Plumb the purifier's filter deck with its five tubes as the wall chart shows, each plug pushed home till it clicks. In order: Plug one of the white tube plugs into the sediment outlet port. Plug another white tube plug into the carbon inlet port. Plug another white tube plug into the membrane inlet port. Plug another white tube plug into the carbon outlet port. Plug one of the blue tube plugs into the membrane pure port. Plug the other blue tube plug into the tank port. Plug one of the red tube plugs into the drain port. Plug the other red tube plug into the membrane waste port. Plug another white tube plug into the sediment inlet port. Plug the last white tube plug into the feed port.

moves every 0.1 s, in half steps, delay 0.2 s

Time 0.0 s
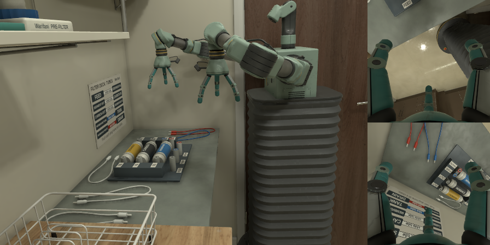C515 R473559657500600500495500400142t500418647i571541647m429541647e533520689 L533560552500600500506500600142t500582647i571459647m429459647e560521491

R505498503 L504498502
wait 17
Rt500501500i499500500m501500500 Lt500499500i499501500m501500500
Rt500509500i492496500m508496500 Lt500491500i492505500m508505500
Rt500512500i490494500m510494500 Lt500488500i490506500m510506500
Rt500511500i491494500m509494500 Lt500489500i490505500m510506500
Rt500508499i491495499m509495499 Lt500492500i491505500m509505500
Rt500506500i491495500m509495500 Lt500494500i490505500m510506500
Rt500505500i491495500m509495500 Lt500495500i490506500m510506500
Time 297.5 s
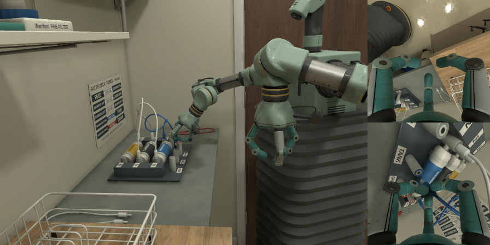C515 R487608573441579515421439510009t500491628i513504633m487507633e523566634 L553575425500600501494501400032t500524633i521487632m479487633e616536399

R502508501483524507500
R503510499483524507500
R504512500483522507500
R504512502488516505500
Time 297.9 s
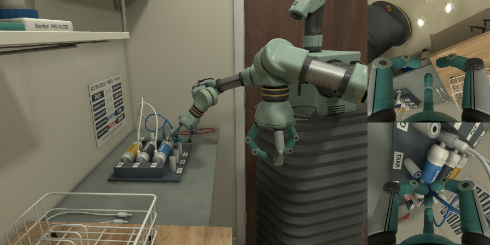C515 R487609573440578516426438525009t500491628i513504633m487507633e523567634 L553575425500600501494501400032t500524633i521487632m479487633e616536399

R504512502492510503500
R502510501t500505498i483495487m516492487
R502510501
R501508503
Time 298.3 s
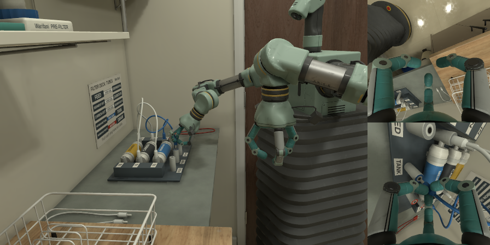C515 R487611573439577516431438537009t500491628i513504633m487507633e524569634 L553575425500600501494501400032t500524633i521487632m479487633e616536399

R503506504
hold
hold
hold
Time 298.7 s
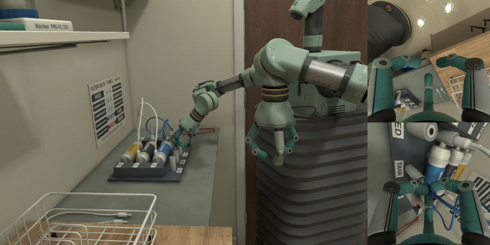C515 R487613573439578516431438538009t500491628i513504633m487507633e524570634 L553575425500600501494501400032t500524633i521487632m479487633e616536399

R502498501
hold
R502502501
R502508501
R502514501
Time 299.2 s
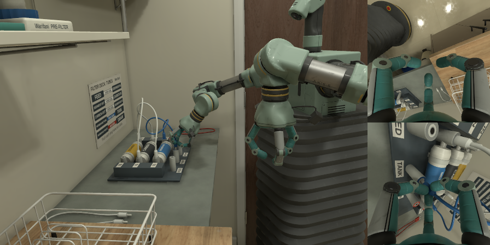C515 R487613573439578516431438538009t500491628i513504633m487507633e524570634 L553575425500600501494501400032t500524633i521487632m479487633e616536399

R504516502
R504514502
R504506502
R504500502500500500500t500502499i491497494m509495494
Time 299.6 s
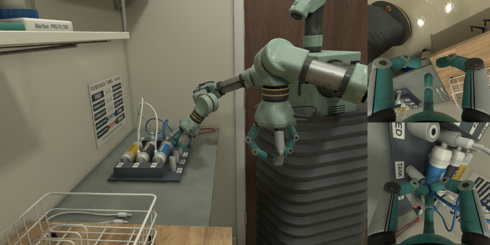C515 R487615573439577516431438538009t500491628i514504633m488508633e525572634 L553575425500600501494501400032t500524633i521487632m479487633e615536399

Rt500499500i499500500m501500500
Rt500498500i501501500m499501500
Rt500497500i503502500m497501500
Rt500496501i503502500m497502500
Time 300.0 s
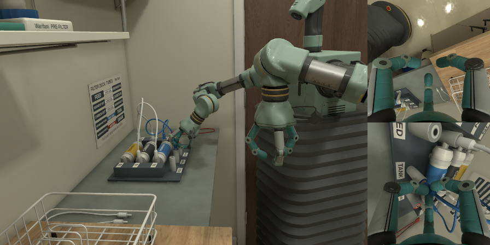C515 R487615573438577516432438538009t500491628i514504633m487508633e525572634 L553575425500600501494501400032t500524633i521487632m479487633e615536400

Rt500494502i504504500m495502500
R501498503t500493503i503504500m497502500
Rt500494503i501503500m498501500
Rt500496502i500502500
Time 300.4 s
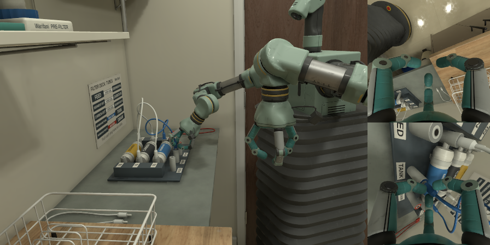C515 R487615573439577516431438538019t500485629i518507633m483510633e525572634 L553575425500600501494501400032t500524633i521487632m479487633e615536399

hold
R501494503497500492500t500498501
R498490504495500479500
R495486504491500464500
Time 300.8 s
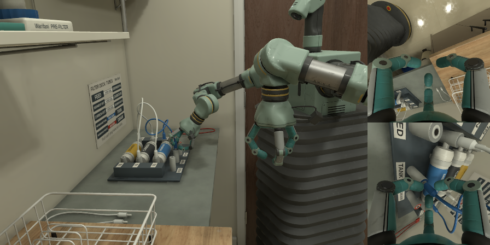C515 R487615573439577516431438538025t500480632i518510633m482511633e525572634 L553575425500600501494501400032t500524633i521487632m479487633e616536399

R494482504489500456500
R494480504487500451500e495474506
R495480502487500451500e494476504
R496482503487500460500
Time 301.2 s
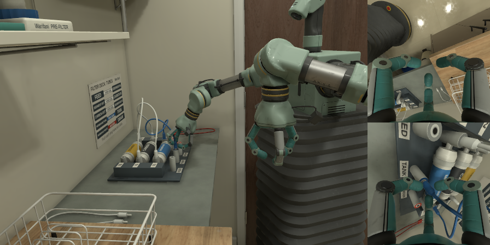C515 R486614573453588513422452540025t500479633i518510633m482511633e524568635 L553575425500600501494501400032t500524633i521487632m479487633e616536399

hold
hold
R502494501498500495500
Rt500509500i492496500m507495500
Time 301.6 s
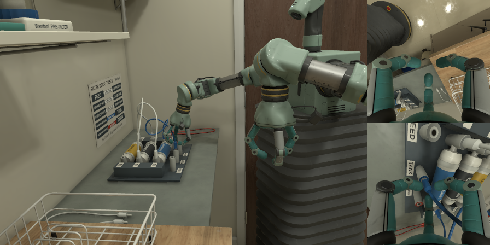C515 R486612573473596507414472542025t500479633i518510633m482511633e523564636 L553575425500600501494501400032t500524633i521487632m479487633e616536399

Rt500502499i498499499m502498499
Rt500505497i493496495m507496495
R501498503t500504500i495498500m505497500
Rt500503501i497499501m503498501
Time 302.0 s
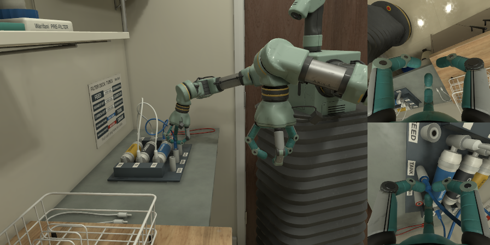C515 R486612573474596507413473542017t500484632i514508632m486508632e523564636 L553575425500600501494501400032t500524633i521487632m479487633e616536399

Rt500502501i498499502m502499502
Rt500502499i498498498m503498498
Rt500506496i492495494m509495494
Rt500511493i487492490m514492489
Ri486492489m515491488
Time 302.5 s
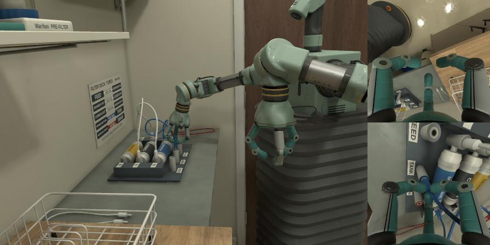C515 R486612573474596507413473542008t500487633i510505632m489506632e523564636 L553575425500600501494501400032t500524633i521487632m479487633e616536399

Rt500508495i490494493m511494492
Rt500509494i489493491m512493491
Rt500511493i487493490m514492490
Rt500512492i486492488m515491488
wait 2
R502504501
R502512501
R502520501
R502526501
R501526503
R501524503501500498500
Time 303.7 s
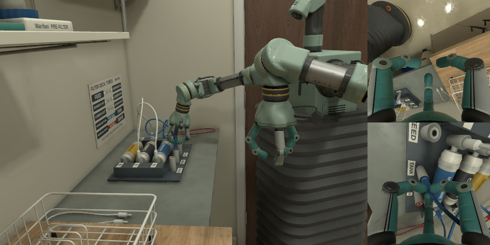C515 R486612573473596507414473543008t500487632i510506632m489506632e523565636 L554575425500600501494501400032t500524633i521487632m479487633e615536400

R501524503502500496500
R501520503
R503520504502500496500
R503522504
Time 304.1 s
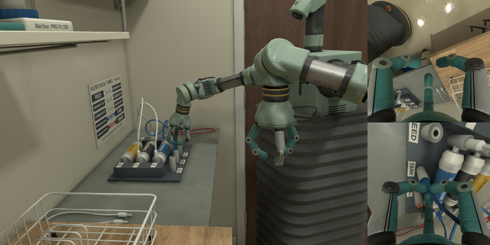C515 R486614573473596507414473542008t500487632i510506631m489506632e524565635 L553575425500600501494501400032t500524633i521487632m479487633e615536400

hold
R503522504
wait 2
R504510505t500510494i487492491m514491491
R506500505t500504497i494496496m507495496
R504498505t500492500i507504500m494503500
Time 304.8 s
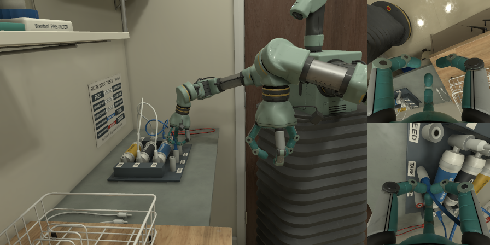C515 R486614573474596507413473542008t500488632i510506631m489507631e523565635 L554575425500600501494501400032t500524633i521487632m479487633e615536400

R505498503t500488501i511506501m490506501
R505496503t500487502i513507502m488507502
Rt500494501i508504502m493504502
Ri503501501
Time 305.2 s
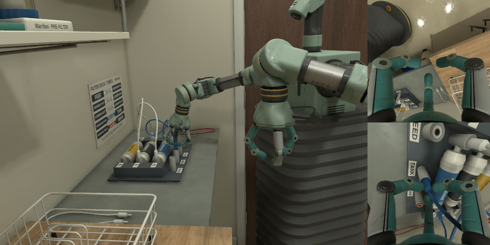C515 R486614573475597508413474542028t500477633i518511632m481511632e523565635 L553575425501600501494501400032t500524633i521487632m479487633e615536399

hold
hold
hold
R504498500503500504500
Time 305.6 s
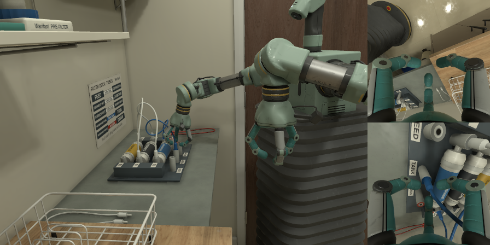C515 R487614573475596508413474542033t500475633i522512633m479512633e523564636 L553575425500600501494501400032t500524633i521487632m479487633e616536399

R512496499503500508500
R522492496504500518500
R533488492505498525500
R546480490507500530500
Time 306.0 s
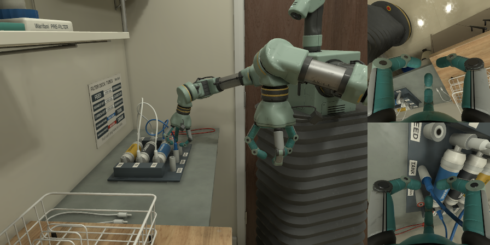C515 R487614573473596509414472542033t500475633i522512633m479512633e523564635 L553575425501600501494501400032t500524633i521487632m479487633e616536399

R553470489508500533500
R550466490506500528500
R541464490505498521500e478450477
R532466490504498513500e471402474
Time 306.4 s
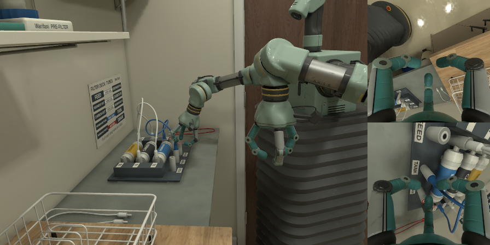C515 R493610571458590512419457540033t500475633i522512633m479512633e522563635 L553575425500600501494501400032t500524633i521487632m479487633e616536399

R526470493503500508500e468352466
R516476499502502505500e475334465
R511486505501502503500e487370473
hold
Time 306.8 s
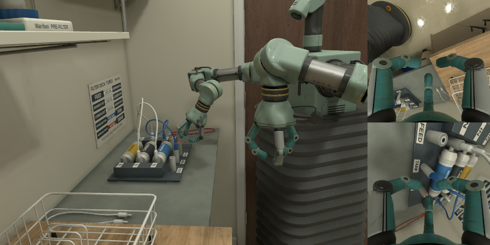C515 R498605569450586514423449539033t500475633i521512633m479512633e518550631 L553575425501600501494501400032t500524633i521487632m479487633e616536399

hold
hold
hold
hold
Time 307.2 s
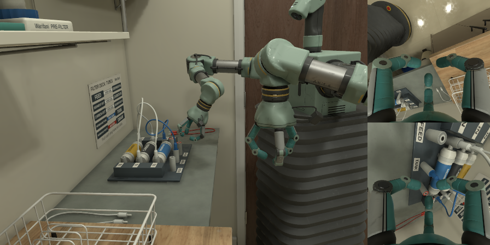C515 R499604570450585514424448539033t500475633i521512633m479512633e517534628 L553575425500600501494501400032t500524633i521487632m479487633e616536399

hold
hold
hold
R503498504
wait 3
R501496503500498500500
R500494509504492500500
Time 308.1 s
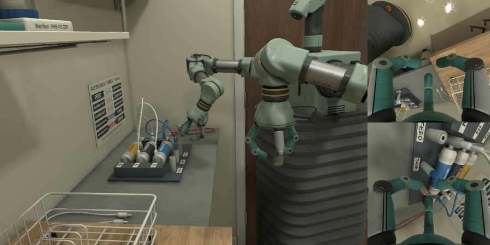C515 R499604570450585514424448539033t500475633i521512633m479512633e517534628 L553575425500600501494501400032t500524633i521487632m479487633e616536399

R499490515510482498500
R498484526515472497500
R497480532521464495500
R496476538523460494500
